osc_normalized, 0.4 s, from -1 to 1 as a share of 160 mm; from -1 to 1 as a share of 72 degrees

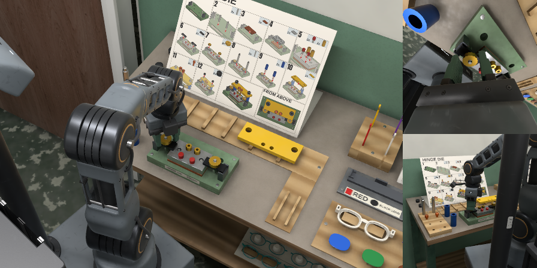R 325 128 84, -1 1 -100, 90 -43 -1, 36. Base. Camera -248 -487 1152, 47 41 -78, 67 -74 1

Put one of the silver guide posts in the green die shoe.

[0.102, 0.302, 0.347, 0.001, -0.002, 0.024, 0.38, 0.000, 0.000, 0.000]
